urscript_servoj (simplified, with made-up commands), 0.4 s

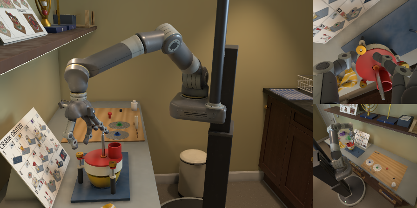R joints -79 52 -38 71 9 79 123, 426 571 193, 1 0 -100, -27 -96 -1, 37, tips 0 -31 175, 30 124 157, 0 29 178, -30 123 159. Torso joints 790. Base. Camera -135 1535 672, 24 -93 -28, -96 -26 3
servoj([-1.3737, 0.9106, -0.6652, 1.2320, 0.1616, 1.3841, 2.1411])
rq_move(193)
set_thumb([0.000, -0.031, 0.175])
set_index([0.030, 0.124, 0.157])
set_middle([0.000, 0.029, 0.178])
set_ring([-0.030, 0.123, 0.159])
set_torso([0.790])
set_base([0.000, 0.000, 0.0000])

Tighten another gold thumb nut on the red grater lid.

servoj([-1.3410, 0.8026, -0.5850, 1.3526, 0.0887, 1.3212, 1.7064])
set_thumb([0.000, -0.030, 0.175])
set_index([0.030, 0.123, 0.158])
set_ring([-0.030, 0.125, 0.156])
set_base([0.000, 0.000, 0.0002])
